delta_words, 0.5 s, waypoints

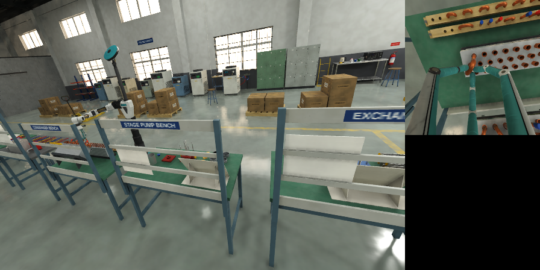R -1869 840 2246, 0 100 0, 50 0 -87, 10, tips 0 -18 200, 7 5 199, -7 4 199. Base. Camera 1079, -5 41 91, 99 13 0

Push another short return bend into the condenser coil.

R right 13 down 34 near 39 tipnear 1 ccw 9 close 4t500503499i500498500m500498499 B500500500
